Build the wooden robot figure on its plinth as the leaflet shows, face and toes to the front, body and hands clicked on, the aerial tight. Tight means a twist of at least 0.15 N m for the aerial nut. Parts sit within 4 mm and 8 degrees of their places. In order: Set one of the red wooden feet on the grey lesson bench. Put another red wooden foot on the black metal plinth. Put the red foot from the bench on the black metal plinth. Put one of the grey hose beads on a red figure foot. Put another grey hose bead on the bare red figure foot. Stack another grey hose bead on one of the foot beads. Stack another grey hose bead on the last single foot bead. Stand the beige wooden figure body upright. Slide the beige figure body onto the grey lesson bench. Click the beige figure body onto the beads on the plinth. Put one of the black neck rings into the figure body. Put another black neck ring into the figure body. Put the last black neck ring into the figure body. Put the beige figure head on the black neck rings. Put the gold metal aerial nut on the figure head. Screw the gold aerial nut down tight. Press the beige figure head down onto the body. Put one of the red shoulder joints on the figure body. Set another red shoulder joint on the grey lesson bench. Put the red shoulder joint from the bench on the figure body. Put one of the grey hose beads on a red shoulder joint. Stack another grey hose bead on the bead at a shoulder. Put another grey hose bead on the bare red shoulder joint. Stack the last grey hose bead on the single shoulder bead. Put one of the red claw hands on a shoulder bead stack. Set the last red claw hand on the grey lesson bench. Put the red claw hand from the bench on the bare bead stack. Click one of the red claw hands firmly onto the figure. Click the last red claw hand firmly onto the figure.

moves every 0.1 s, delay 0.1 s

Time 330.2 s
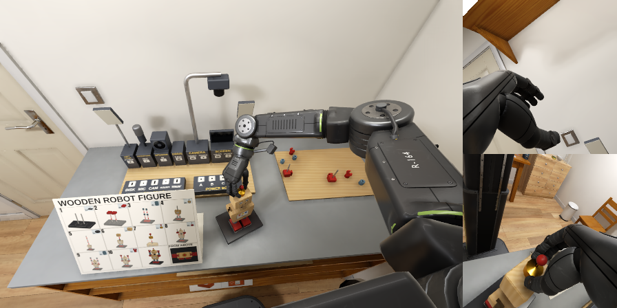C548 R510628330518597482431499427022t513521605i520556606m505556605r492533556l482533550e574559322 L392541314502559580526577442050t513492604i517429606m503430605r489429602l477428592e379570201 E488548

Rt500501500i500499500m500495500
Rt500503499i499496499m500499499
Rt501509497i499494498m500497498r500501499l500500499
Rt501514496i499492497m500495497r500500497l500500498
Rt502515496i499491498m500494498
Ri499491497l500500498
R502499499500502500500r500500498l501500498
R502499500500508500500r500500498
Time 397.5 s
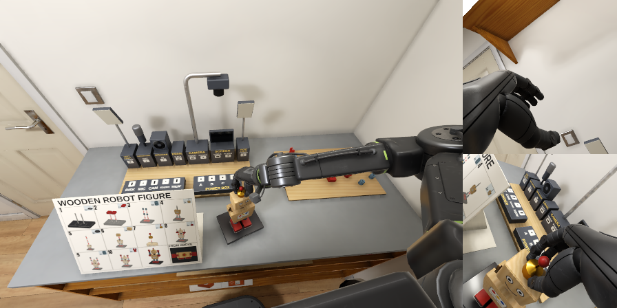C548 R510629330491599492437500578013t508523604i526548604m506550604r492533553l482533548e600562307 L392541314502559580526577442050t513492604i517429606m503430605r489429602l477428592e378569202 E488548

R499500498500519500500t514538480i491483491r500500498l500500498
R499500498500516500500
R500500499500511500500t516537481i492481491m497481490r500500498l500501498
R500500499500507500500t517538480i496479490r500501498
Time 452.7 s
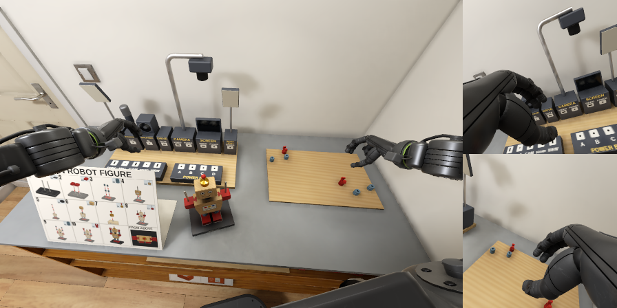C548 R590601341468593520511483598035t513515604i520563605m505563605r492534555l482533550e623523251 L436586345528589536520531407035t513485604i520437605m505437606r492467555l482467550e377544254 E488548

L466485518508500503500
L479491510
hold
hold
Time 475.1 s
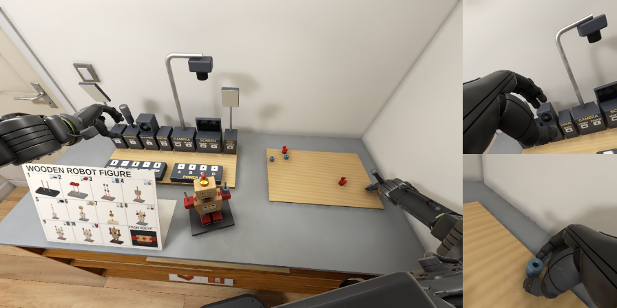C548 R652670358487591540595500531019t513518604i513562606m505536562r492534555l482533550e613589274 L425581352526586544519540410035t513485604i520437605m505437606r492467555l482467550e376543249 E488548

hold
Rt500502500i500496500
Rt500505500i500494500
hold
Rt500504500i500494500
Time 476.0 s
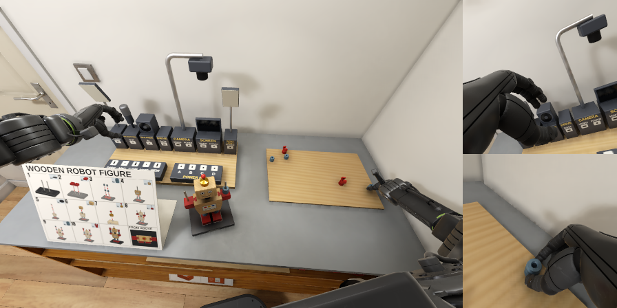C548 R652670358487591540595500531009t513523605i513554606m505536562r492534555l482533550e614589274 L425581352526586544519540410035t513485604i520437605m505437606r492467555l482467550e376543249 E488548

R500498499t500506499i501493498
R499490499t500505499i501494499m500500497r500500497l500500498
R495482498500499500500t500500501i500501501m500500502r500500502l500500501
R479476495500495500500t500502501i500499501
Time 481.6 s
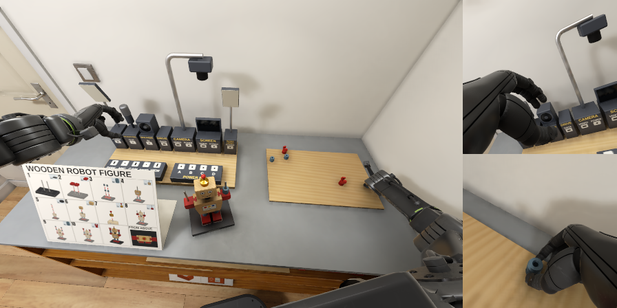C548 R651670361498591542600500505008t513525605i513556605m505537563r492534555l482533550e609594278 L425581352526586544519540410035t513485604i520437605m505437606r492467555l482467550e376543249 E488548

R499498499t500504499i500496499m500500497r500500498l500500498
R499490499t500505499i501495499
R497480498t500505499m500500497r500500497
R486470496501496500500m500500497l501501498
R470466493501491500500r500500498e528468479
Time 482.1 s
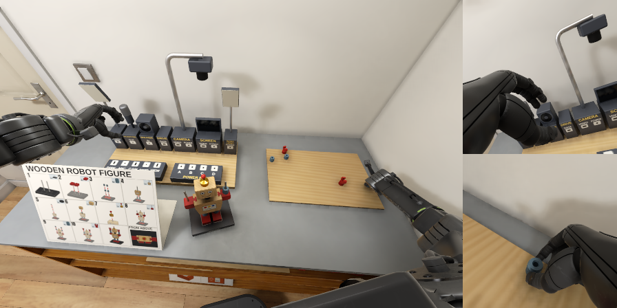C548 R651667361498591542600499505007t513526604i513555605m505537560r492534553l482533548e610592277 L425581352526586544519540410035t513485604i520437605m505437606r492467555l482467550e376543249 E488548

R453467490500485500500m500500498r500501498
R440472487499482501500
R433476485499480501500
R431478485499479501500
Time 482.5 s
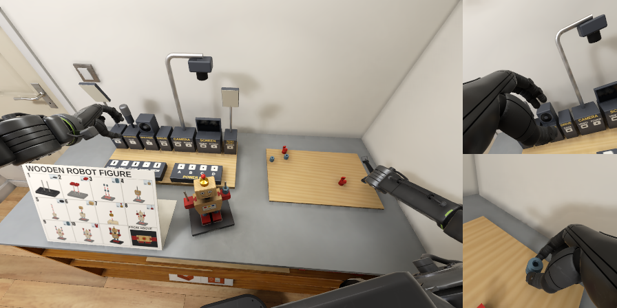C548 R638657359494590542598499518007t513526604i514555605m505537557r492534551l483534546e619581270 L425581352526586544519540410035t513485604i520437605m505437606r492467555l482467550e375543249 E488548

R431478486500479501500
R431478486500479501500
R431478486500479501500
R431478486499479501500
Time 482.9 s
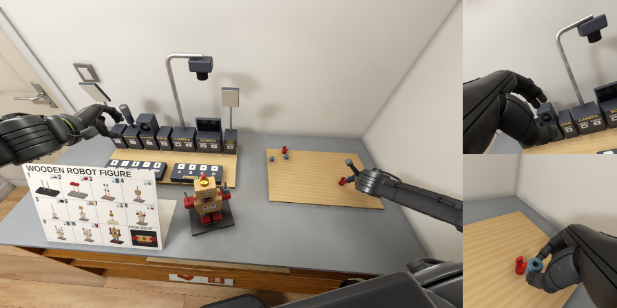C548 R616650355484591539592499540007t513526604i514555605m506537557r492535551l483534546e623572267 L425581352526586544519540410035t513485604i520437605m505437606r492467555l482467550e376543249 E488548

R431478486499479501500
R432478486499479501500
R432478486500479501500
R432478487500479501500e497507504
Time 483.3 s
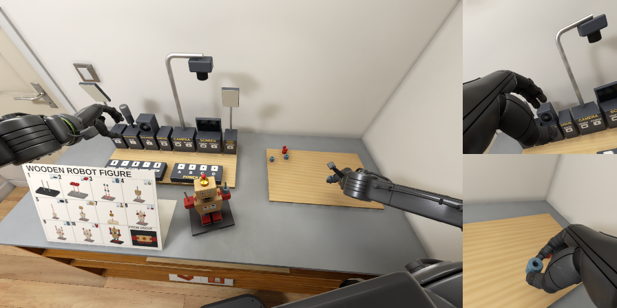C548 R593643350476591534580499560007t513526604i514555605m506537557r492535551l483534546e624568268 L425581352526586544519540410035t513485604i520437605m505437606r492467555l482467550e376543249 E488548

R431478487500479501500
R431478487500479501500
R431478487500479501500
R431477487500479500500
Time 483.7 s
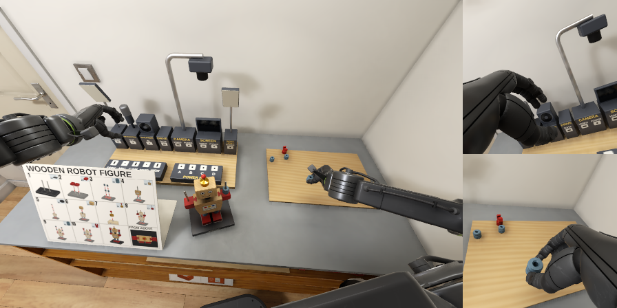C548 R570636346468591527564500576007t513526604i514555605m506537557r492535551l483534546e623572269 L425581352525586544519540410035t513485604i520437605m505437606r492467555l482467550e376543249 E488548

R431478487500479500500
R432478487500479500500t502504499i500496499l500500499
R432478487500479501500
R432477487500479501500e470533525
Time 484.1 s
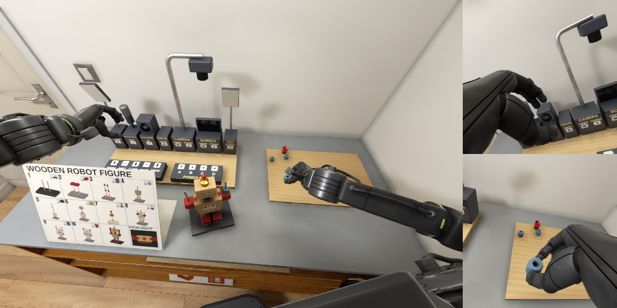C548 R548629342463591519545500589007t513526604i513555605m506537557r492535551l483534546e617583272 L425581352525586544519540410035t513485604i520437605m505437606r492467555l482467550e376543249 E488548

R432477487500479501500e465531529
R432477487500479501500e462527533
R433478487500480501500e461516539
R436479488500481501500e463503544
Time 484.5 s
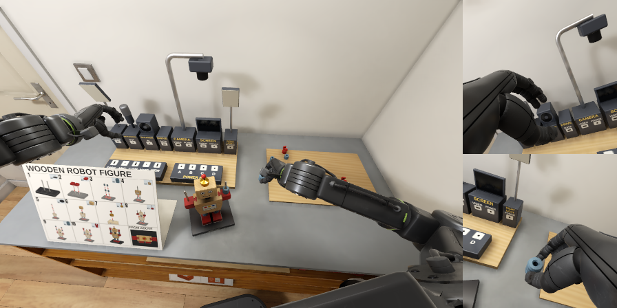C548 R525622338460591509523500597007t514526604i513555605m506537557r492535550l482534546e607594281 L425581352525586544519540410035t513485604i520437605m505437606r492467555l482467550e376543249 E488548

R446482490500484500500e469495541
R459486492500487500500t499504499e476492532
R476491495e486494519
R490496496500496501500e494496509
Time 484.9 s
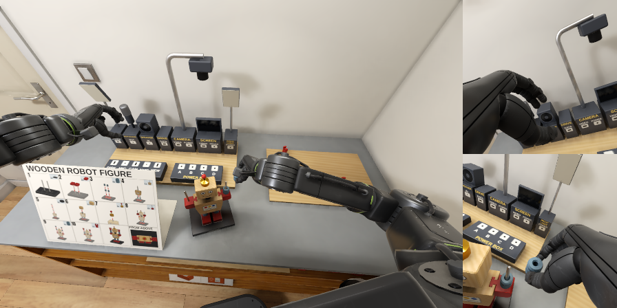C548 R506616335459591502504500600007t514526604i513555605m506537557r492535550l482534545e596595294 L425581352526586544519540410035t513485604i520437605m505437606r492467555l482467550e376543249 E488548

R498499498
hold
hold
hold
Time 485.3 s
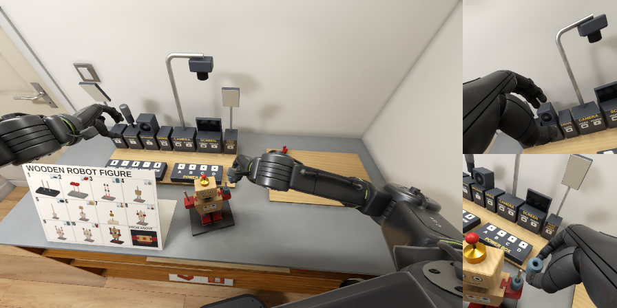C548 R503615334458591500500500600007t513526604i513555605m506537557r492535550l482534545e594594297 L425581352526586544519540410035t513485604i520437605m505437606r492467555l482467550e376543249 E488548

hold
hold
R501500499
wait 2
R493501499499500502500e495498505
R486502499499500503500e492496510
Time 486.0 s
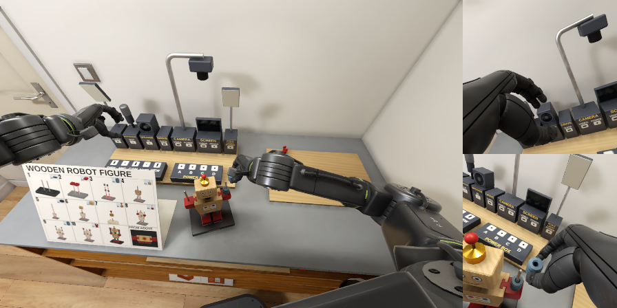C548 R503615334458591500500500600007t513526604i513555605m506537557r492535550l482534545e594594296 L425581352526586544519540410035t513485604i520437605m505437606r492467555l482467550e376543249 E488548

R486505498499500503500e492495510
R491507499499500502500e497495507
R497508499e501495503
R500509499e502496502
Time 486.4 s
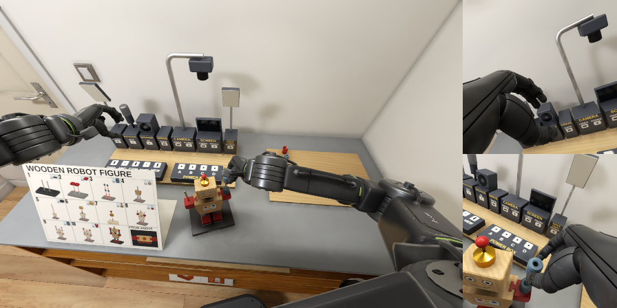C548 R499616334456590499500501600007t513526604i513555605m506537557r492535550l482534545e593593299 L425581352526586544519540410035t513485604i520437605m505437606r492467555l482467550e376543249 E488548

R502509499e502498500
R501510499e502501499
R501512499
R500514499
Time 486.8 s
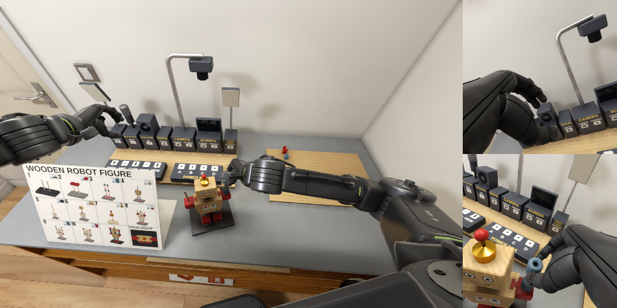C548 R499619334455589499500502600007t513526604i513555605m506537557r492535550l482534545e593592299 L425581352526586544519540410035t513485604i520437605m505437606r492467555l482467550e376543249 E488548

R501517499
R501518498
R501514498
hold
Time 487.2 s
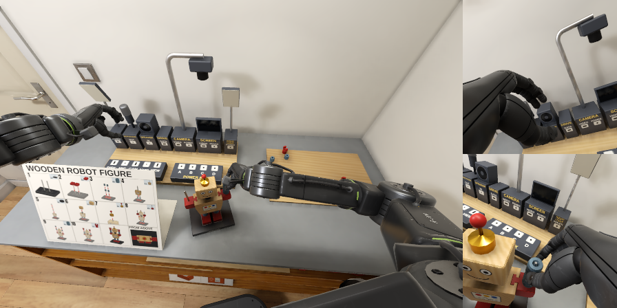C548 R499625334455589499500502600007t513526604i513555605m506537557r492535550l482534545e593593298 L425581352526586544519540410035t513485604i520437605m505437606r492467555l482467550e376543249 E488548

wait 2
Rt500503499
Rt500501500i500499500
Rt500499500i500501500
Rt500499500i500502500
Rt500498500i500502500
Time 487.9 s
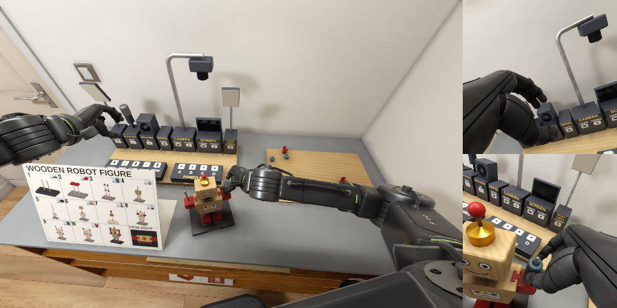C548 R499627334455589499500502600009t513525605i513556605m506537557r492535550l482534545e593594297 L425581352526586544519540410035t513485604i520437605m505437606r492467555l482467550e376543249 E488548

Rt500497500i500503500
Rt500496500i500502500m500500501r500500501l500500501
Rt500496500m500500503r500500502
R501498499m500500504r500500503
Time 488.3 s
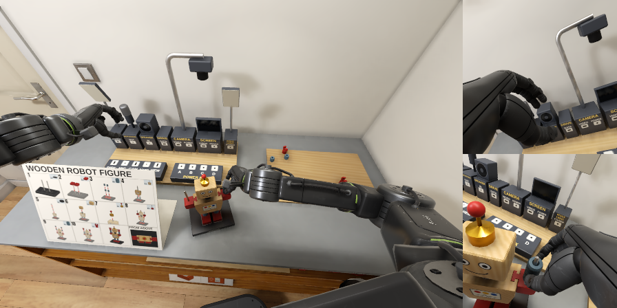C548 R499627334455589499500502600014t513522604i513559605m505537557r492535551l482534546e593594297 L425581352526586544519540410035t513485604i520437605m505437606r492467555l482467550e376543249 E488548

R501492500m500500504l500500501
R502485500l500500501
R508481503500502500500r499500502l500500501
R518483507500504499500m500500501l500500501
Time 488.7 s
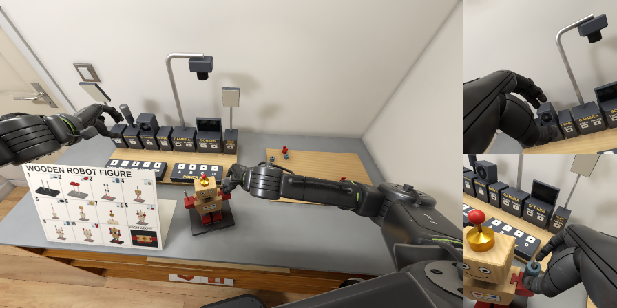C548 R499624334455589499500502600015t513520604i513559605m506537561r492535553l482534547e593594297 L425581352526586544519540410035t513485604i520437605m505437606r492467555l482467550e376543249 E488548

R533494514500508497500l500500501
R545506520500512495500r500499501l500500501e523485490
R553516524500515494500l500500501e525485487
R556519526500516493500e523485487
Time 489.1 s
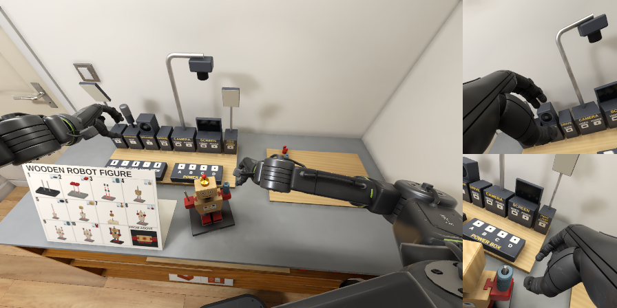C548 R510623339458591503510502600015t513520604i513559605m506537562r491534555l482534549e599590296 L425581352526586544519540410035t513485604i520437605m505437606r492467555l482467550e376543249 E488548

R557520526500516493500
R557519526499517493500
R556520525499517494500
R555520525499517494500
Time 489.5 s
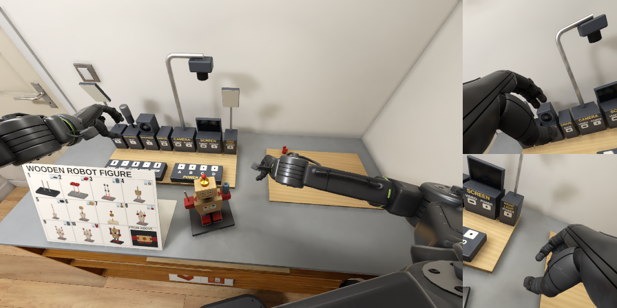C548 R528630348466594509528501596015t513520604i513559605m506537562r491534556l482534549e606585291 L425581352526586544519540410035t513485604i520437605m505437606r492467555l482467550e376543249 E488548

R554520525499516494500
R550521523498515494500
R538521517498512495500
R526520511499509496500e498502501
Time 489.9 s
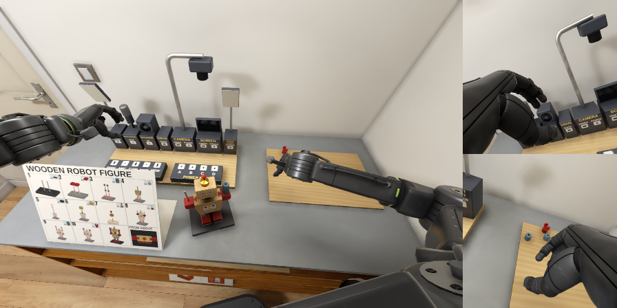C548 R546637357474596512545501589015t513520604i513559605m506537562r491534556l482534549e609583288 L425581352526586544519540410035t513485604i520437605m505437606r492467555l482467550e376543249 E488548

R513514505
hold
hold
R500500499
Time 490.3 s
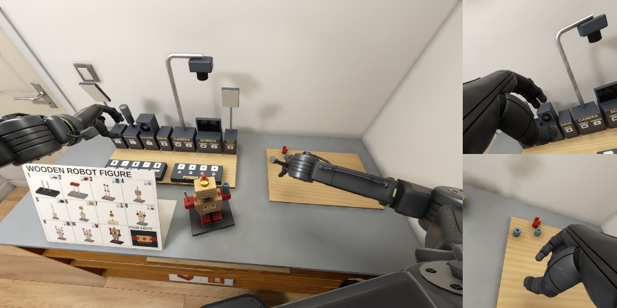C548 R551641359477597513550500587015t513520604i513559605m506537562r491534556l482534549e609583288 L425581352526586544519540410035t513485604i520437605m505437606r492467555l482467550e376543249 E488548

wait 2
B500500505
B500500518
B499500536
B499499552
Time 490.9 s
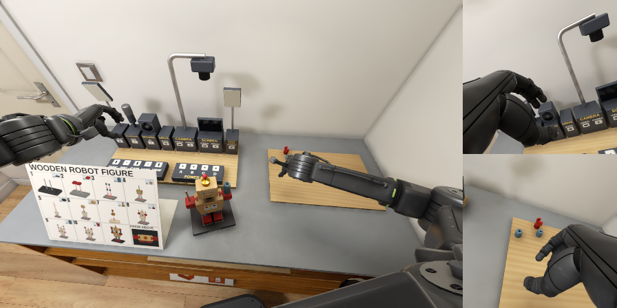C548 R551642359477597513550500587015t513520604i513559605m506537562r491534556l482534549e609584288 L425581352525586544519540410035t513485604i520437605m505437606r492467555l482467550e375543249 E488548

B499499561
B499499563
B499500556
B499500543
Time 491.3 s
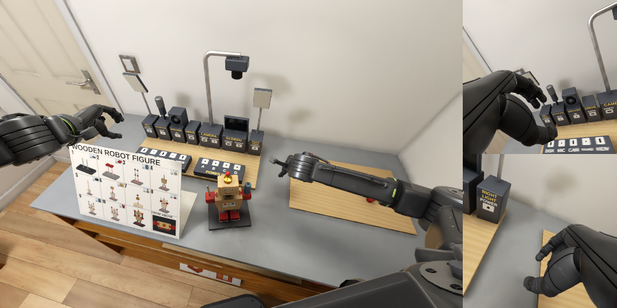C548 R551642359478597513550500587015t513520604i513559605m506537562r491534556l482534549e609584288 L425581352526586544519540410035t513485604i520437605m505437606r492467555l482467550e376543249 E488548

B499500524
hold
hold
hold
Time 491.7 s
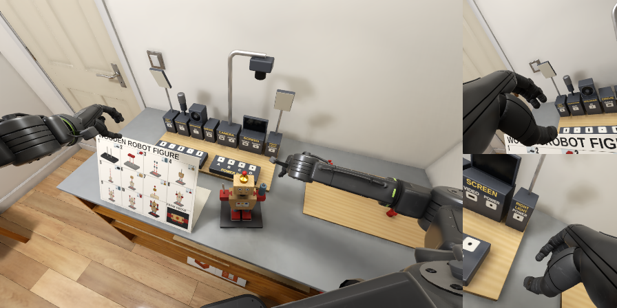C548 R551642359478597513550500587015t513520604i513559605m506537562r491534556l482534549e610584288 L425581352526586544519540410035t513485604i520437605m505437606r492467555l482467550e376543249 E488548

hold
hold
hold
hold
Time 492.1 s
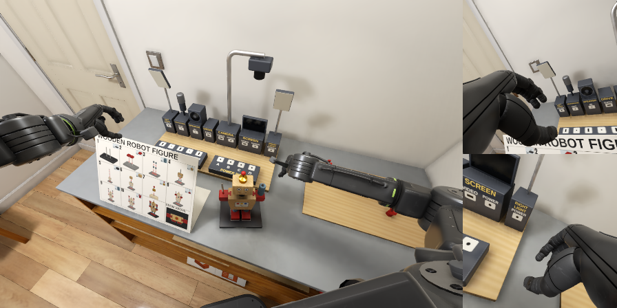C548 R551642359477597513550500587015t513520604i513559605m506537562r491534556l482534549e609584288 L425581352526586544519540410035t513485604i520437605m505437606r492467555l482467550e376543249 E488548

hold
hold
E490503
E465511
E432521
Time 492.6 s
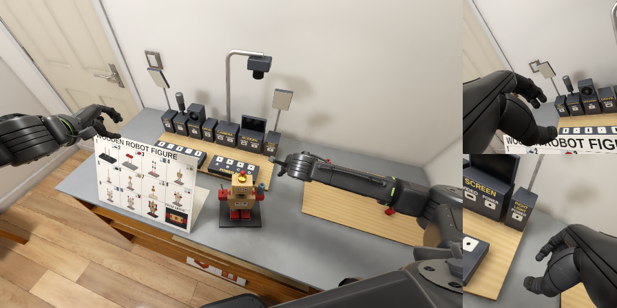C548 R549642360477597513549500587015t513520604i513559605m506537562r491533556l482534549e608584290 L423581351525586544521540411035t513485604i520437605m505437606r492467555l482467550e376543247 E487548

E405529
E396531
E409527
E440518
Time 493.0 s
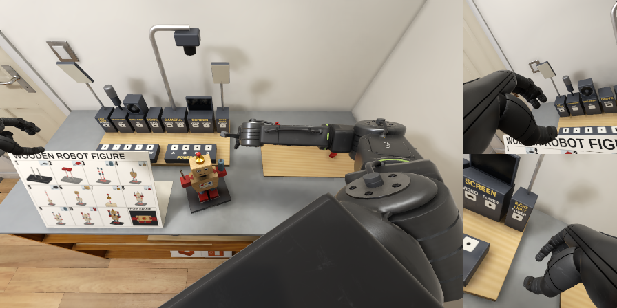C555 R501640370474597504514500599015t513520604i513559605m506537562r491534556l482534549e581582326 L386579317507586550551540424035t513485604i520437605m505437606r492467555l482467550e379541203 E466555

hold
hold
hold
hold
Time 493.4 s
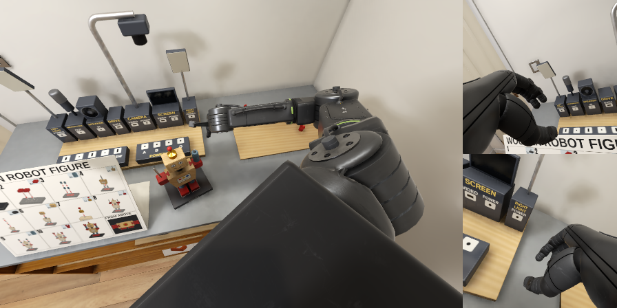C557 R480639369474597500499500600015t513520604i513559605m506537562r491534556l482534549e566581338 L375578299500586551562540433035t513485604i520437605m505437606r492467555l482467550e385541186 E457557

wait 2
R509503507500504500500t500498500i500502500
R518506516500508500500
R531511529500513499500
R540515538500517499500
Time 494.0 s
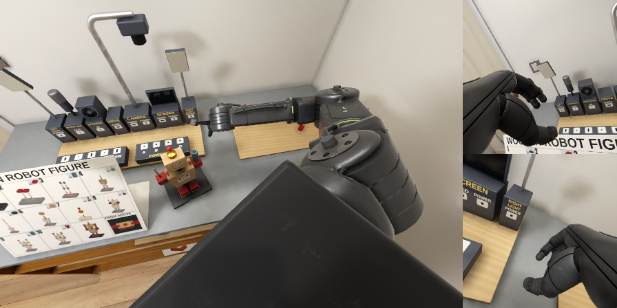C557 R483640372474597501504500600018t513518604i513561605m506537562r491534556l482534549e567581338 L375578299500586551562540433035t513485604i520437605m505437606r492467555l482467550e385541185 E457557

R546518545500520498500
R549519547500522498500
R550519548500522498500
R550519548500522498500e498500501
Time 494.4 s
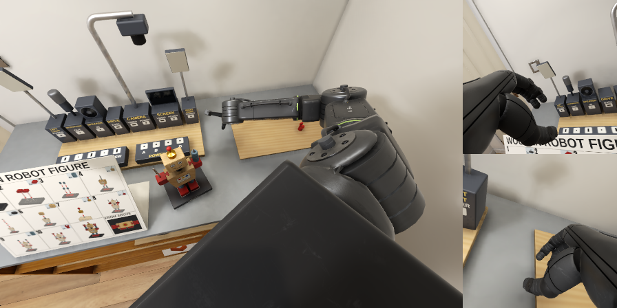C557 R498646387477597506526501597018t513518604i513561605m506537562r491533556l482534549e570580337 L375578299500586551562540433035t513485604i520437605m505437606r492467555l482467550e385541185 E457557

R550519548500522498500
R549519548500522498500
R548518547500522498500
R546517545500521499500
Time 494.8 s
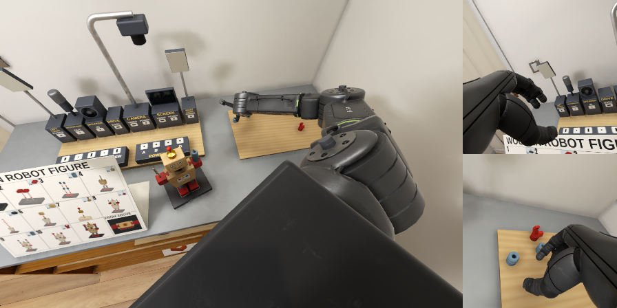C557 R514653403480598510549501587018t513518604i513561605m506537562r491533556l482534549e569580337 L375578299500586551562540433035t513485604i520437605m505437606r492467555l482467550e385541185 E457557

R539514538500518499500
R531511529501514499500
R519506517
R509502507501504499500
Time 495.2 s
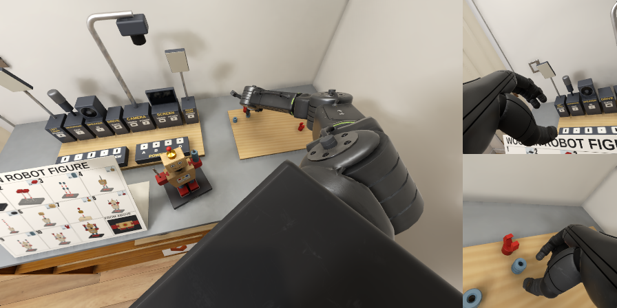C557 R527658415483598513565501576018t513518604i513561605m506537562r491533556l482534549e564584337 L375578299500586551562540433035t513485604i520437605m505437606r492467555l482467550e385541185 E457557

hold
hold
hold
hold
hold
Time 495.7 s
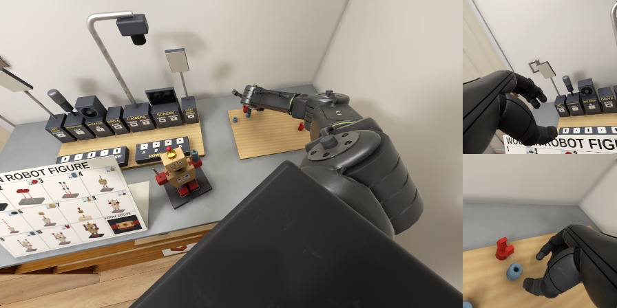C557 R528658417484598514567500575018t513518604i513561605m506537562r491533556l482534549e562584338 L375578299500586551562540433035t513485604i520437605m505437606r492467555l482467550e385541185 E457557

R499499499
hold
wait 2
R495505503
R491511507
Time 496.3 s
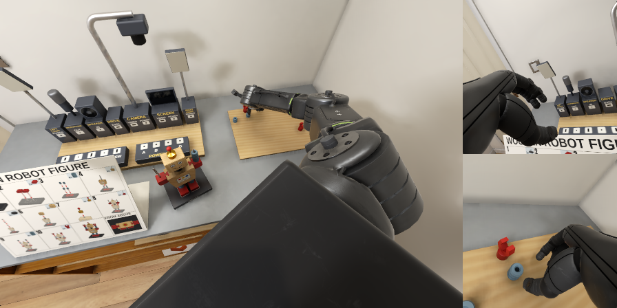C557 R528659417485598514567500575018t513518604i513561605m506537562r491533556l482534549e562584338 L375578299500586551562540433035t513485604i520437605m505437606r492467555l482467550e385541185 E457557

R490516508
R492517506
R495517502
R498515500
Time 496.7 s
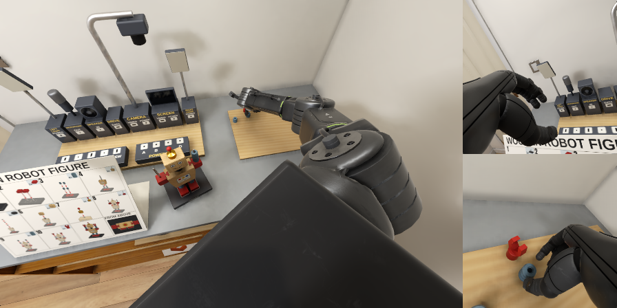C557 R525664419484598514567500575018t513518604i513561605m506537562r491533556l482534549e555588338 L375578299500586551562540433035t513485604i520437605m505437606r492467555l482467550e385541185 E457557

R500510499
hold
hold
hold
